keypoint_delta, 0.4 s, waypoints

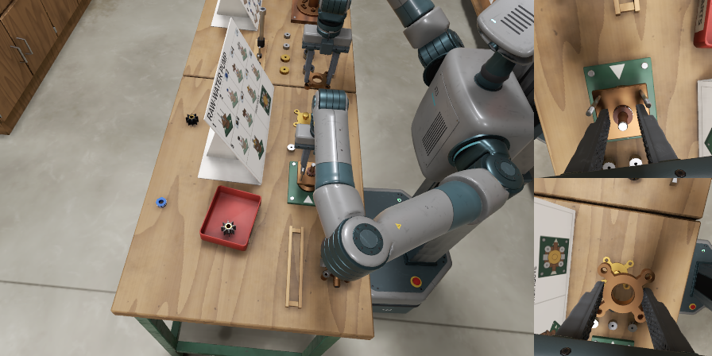R 200 772 887, 0 100 0, 100 0 -8, 56. L 178 866 611, 0 100 0, -100 0 8, 39. Base. Camera 944, 5 83 55, 100 -6 0

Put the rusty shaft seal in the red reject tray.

R500499500510500499490500501 L500500500539500497461500504 B500500500
